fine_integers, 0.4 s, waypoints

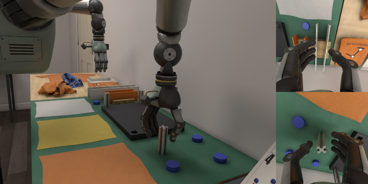R 404 -298 66, 1 1 -100, -41 91 0, 49, tips 0 -34 145, 23 32 146, 0 32 147, -23 32 146. L 400 350 175, 1 -1 -100, 0 100 -1, 33, tips 0 26 145, 23 -24 147, 0 -24 147, -23 -24 147. Base. Camera 66 -795 330, 44 87 -23, 90 -44 4
40396,-29789,6577,-6625,30585,47,4852,0,-3405,14506,2303,3223,14645,0,3218,14654,-2303,3222,14645,40014,34995,17454,-26,31343,-126,3299,0,2627,14502,2303,-2443,14657,0,-2443,14657,-2303,-2438,14669,0,0,0

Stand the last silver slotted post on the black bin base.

40465,-29716,6594,-6601,30595,16,3714,0,-2705,14506,2303,2523,14645,0,2518,14654,-2303,2522,14645,40064,35041,17416,109,31345,-99,3258,0,2643,14457,2303,-2413,14664,0,-2413,14663,-2303,-2412,14663,-48,-13,3
